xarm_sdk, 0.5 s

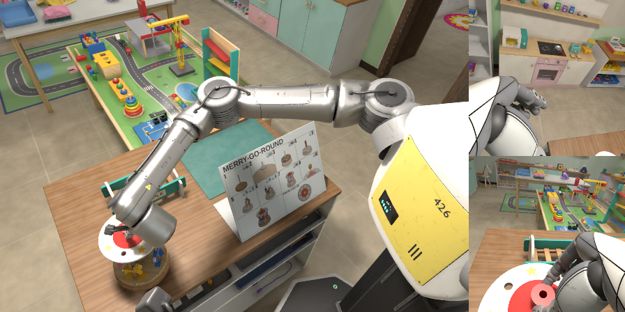R 739 -208 238, 43 -2 -90, 0 -100 2, 13, tips 15 30 134, 17 70 136, 7 48 67, -11 47 60. L 658 139 558, 13 -73 -67, -86 -42 30, 104, tips 9 10 133, 25 -112 135, 7 -113 135, -11 -113 131. Base. Camera 540 265 1009, -13 -67 -73, -99 16 3
right.set_servo_cartesian([739.1, -208.4, 237.7, 178.7, -25.3, 0.5])
right.set_gripper_position(109)
right.move_thumb(15.1, 29.6, 133.8)
right.move_index(17.1, 69.8, 135.6)
right.move_middle(7.1, 48.3, 67.4)
right.move_ring(-10.7, 47.0, 60.1)
left.set_servo_cartesian([658.2, 139.1, 558.4, 156.0, -42.8, -47.0])
left.set_gripper_position(850)
left.move_thumb(8.8, 9.9, 133.1)
left.move_index(24.9, -112.5, 134.8)
left.move_middle(6.5, -112.6, 135.3)
left.move_ring(-11.4, -113.2, 131.3)
base.move(0.0, 0.0, 0.0)

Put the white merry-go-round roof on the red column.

right.set_servo_cartesian([739.0, -208.4, 217.0, 178.7, -25.3, 0.5])
right.set_gripper_position(5)
right.move_thumb(17.5, 48.5, 128.9)
right.move_index(19.7, 50.7, 129.1)
right.move_middle(7.1, 48.3, 67.8)
right.move_ring(-10.6, 46.3, 60.5)
left.set_servo_cartesian([658.1, 139.4, 558.4, 156.1, -42.8, -47.1])
base.move(-0.1, 0.0, 0.0)
